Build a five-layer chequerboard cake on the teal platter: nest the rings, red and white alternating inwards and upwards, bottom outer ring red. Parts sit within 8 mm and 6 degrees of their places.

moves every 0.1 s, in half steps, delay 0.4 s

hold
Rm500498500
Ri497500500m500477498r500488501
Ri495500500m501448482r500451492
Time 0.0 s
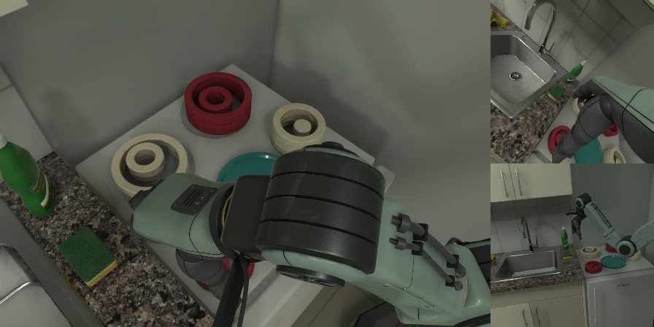C554 R488612294500600500419500558115t519487648i527625649m505626650r484626645e577613287

Ri493500499m502436455r502430465
Rm502453450r503440438
Rm502480464r504472445
hold
Rm500498492r500500491
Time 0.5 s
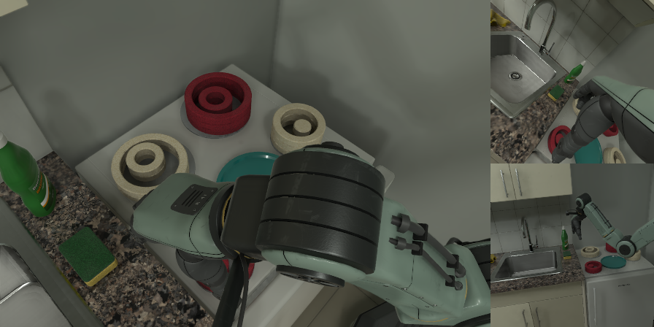C554 R488612294500600500419500558092t519487648i522623649m506573630r483576636e577613287

Ri500501500m500499494r500500497
R504500507t500503501i500497500m500500496
R512502519t500507501i500494500
R522506534t500510501i500491500
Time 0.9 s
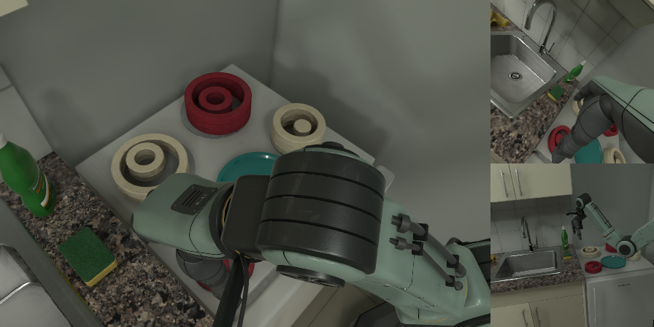C554 R488612294500600500419500558081t520487647i520621650m508553594r487548581e577613287

R528508546t500511500i500490500
R537508560501498502500t500510500i500490500
R543510572t500510500i500489500
R549512578t500511500i500489500
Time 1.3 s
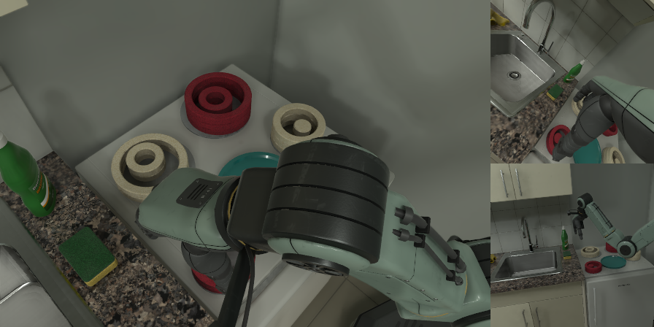C554 R490612298500600500419500558070t520494649i520614650m508553590r487548580e579615289

R551512582500498500500t500511500i500489500
R551512584t500511500i500489500
R550512585502498499500t500510500i500489500
R550512585503498501500t500510500i500489500
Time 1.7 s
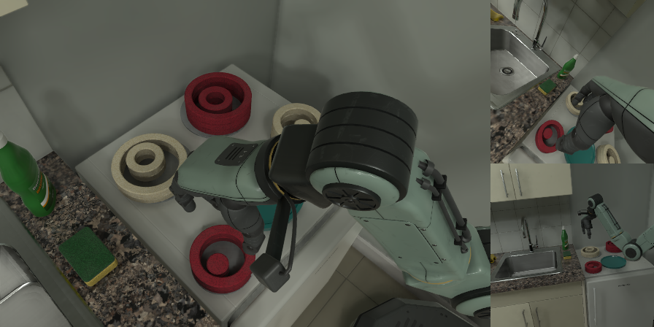C554 R500614313499600500418499557051t520507649i520600650m508553590r487548580e586621298

R551512584t500510500i500489500
R551512584t500510500i500495500
R551512584500498500500t500510500i500496500
R551514584t500503499i501494499m500500499
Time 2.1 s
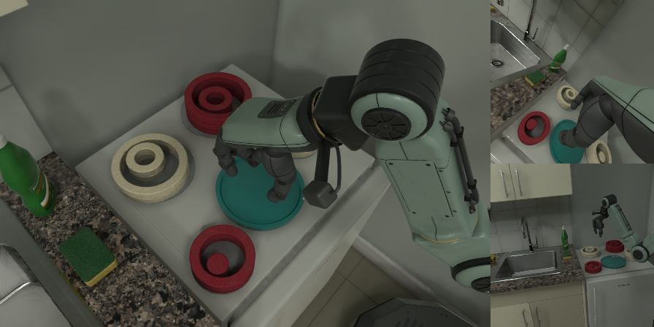C554 R511617332498600501417498556031t520520649i520587650m508553590r487548580e594626307

R551512584503498501500t501512497i502483496m500500497r500500497
R551512584t500501500i500499500m500499500r499500500
R551512582t500501500i500501500m500500501r500500501
R551512582t500509498i501495498m500500499r500500499
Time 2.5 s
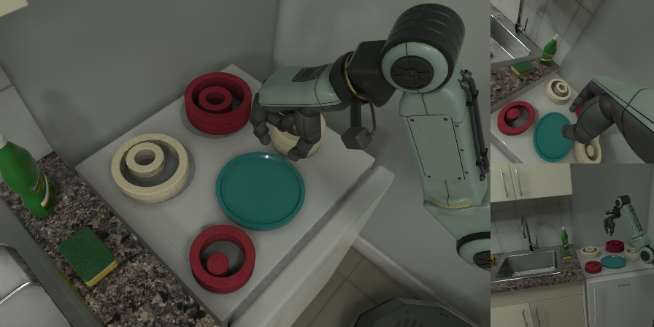C554 R523620351497600501416497555016t520531649i520579650m508553590r487548580e602630316

R551514584501498502500t499499501i499504501m500500501r500500501
R547512579m500500501
R543510572
R537508560
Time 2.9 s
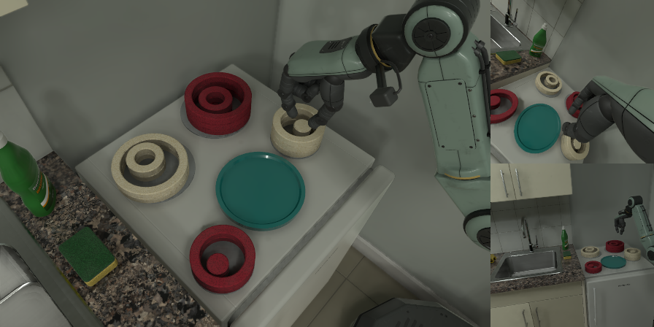C554 R534623370497600502416496554008t520535648i522573649m508552589r487548579e610631324

R528508546503498501500
R519506533i500501500
R514502522
R508500512
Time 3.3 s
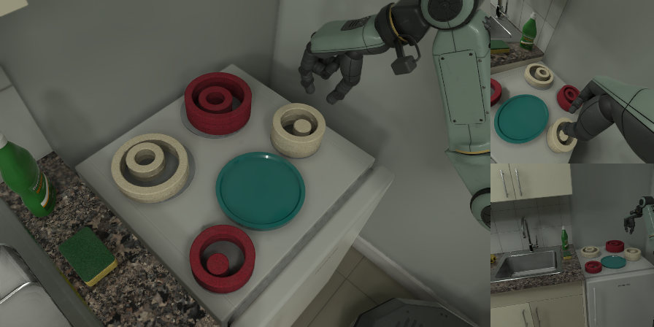C554 R544625386496600502415495553013t519533649i520578650m508552590r486548580e616631331

hold
hold
hold
hold
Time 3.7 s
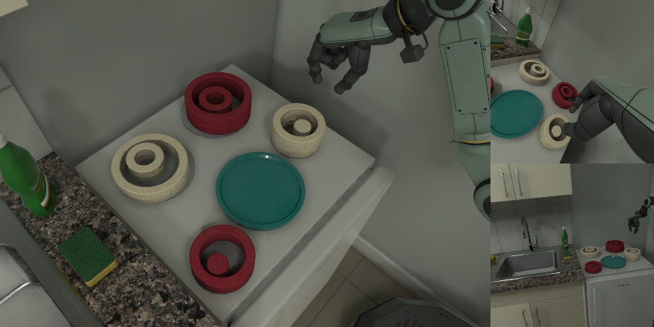C554 R547626391495600503415495552013t519533649i521579650m508552590r486548580e618631333

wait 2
B501500500
B510500500
B523500500
B536500500
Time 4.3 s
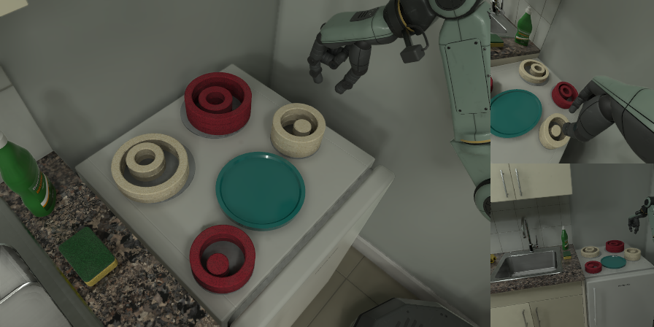C554 R547626391495600503415495552014t519533649i521579650m508552590r486548580e618631333

B543500500
B543500500
B536500500
B523500500
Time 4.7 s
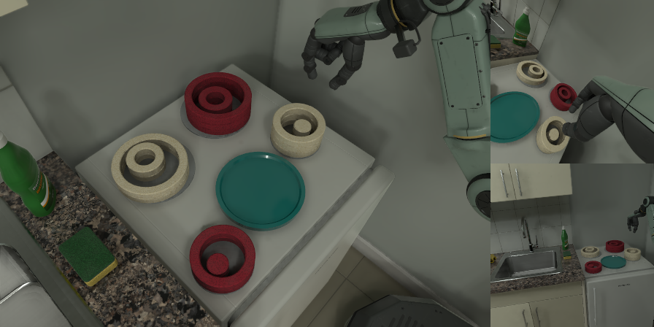C554 R540625396495600503415494552014t519533649i521579650m508552590r486548580e610631338

B509500499
hold
hold
hold
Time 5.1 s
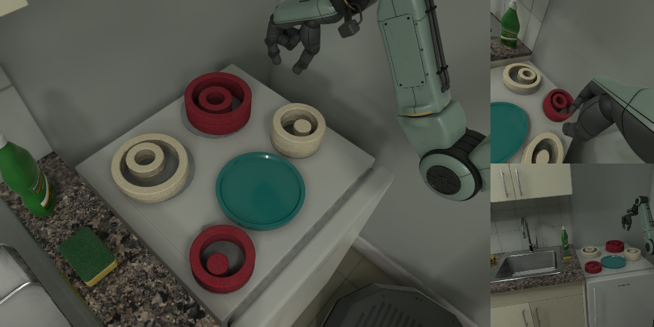C554 R526627407496600503415495552014t519533649i521579650m508552590r486548580e597631347

hold
hold
hold
hold
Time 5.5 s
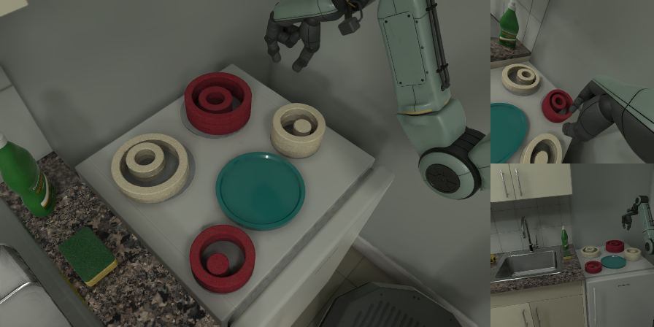C554 R527626406495600503415494553014t519533649i521579650m508552590r486548580e598631347

R496496505
R484496513
R472506521
R467518528
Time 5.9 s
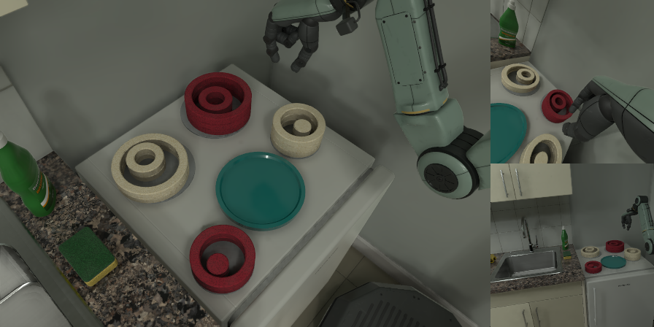C554 R527626406495600503415495553014t519533649i521579650m508552590r486548580e597631347

R462536531500498500500
R458554533
R460570532501498502500
R465582529
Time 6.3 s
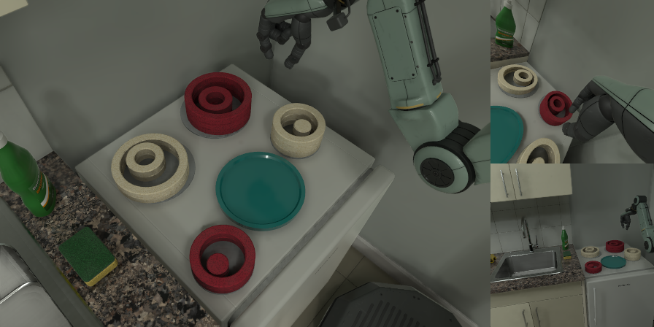C554 R522627411496600503415495553014t519533649i521579650m508552590r486548580e595629350

R472590523501498502500
R477590521503496501500
R481584516
R486576512501498502500
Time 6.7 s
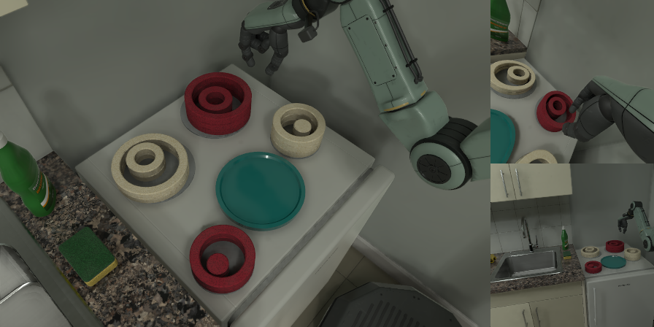C554 R513642418496600502414496551014t519533649i521579650m508552590r486548580e594629350

R490562507
R495548507
R497534504
R498520501
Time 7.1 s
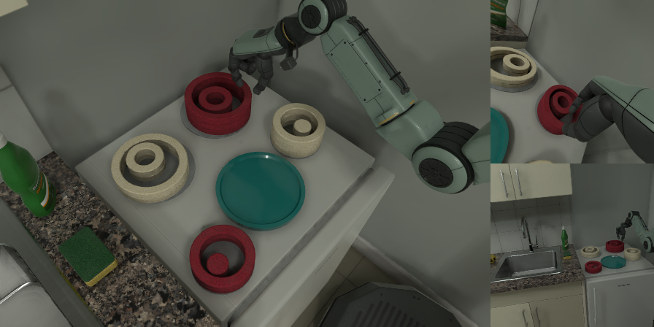C554 R508661421496600502413496549014t519533649i521579650m508552590r486548580e595630349

R500508500
R500502500
hold
hold
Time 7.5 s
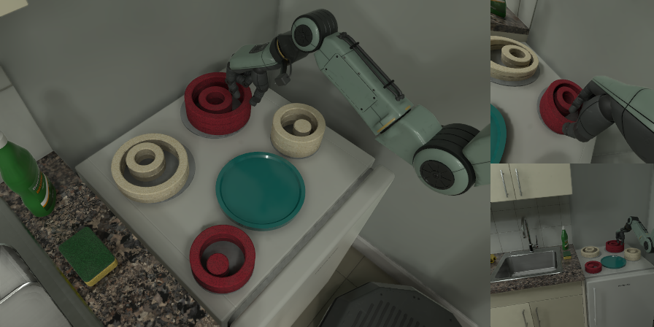C554 R507669422496600502413495549014t519533649i521579650m508552590r486548580e595630348

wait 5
R500512500
R499526503
R499528503
R500522500
